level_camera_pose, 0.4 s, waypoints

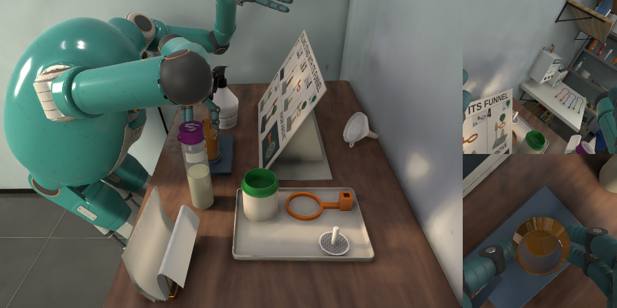R -99 508 784, 28 92 -26, -67 0 -74, 43, tips 0 -30 145, 12 30 146, -12 30 146. L 67 200 928, 41 -4 -91, -82 -45 -35, 126, tips 0 75 145, 12 -74 147, -12 -74 147. Camera 613, -4 60 80, 100 7 0
R475627446528592474433500426043t500500500i500500500m500500500 L517550482541496409418455465126t500500500i500500500m500500500

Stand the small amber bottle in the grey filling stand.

R475631446528592474433500426030t500501500i500499500m500499500 L517550482540497409417456465126
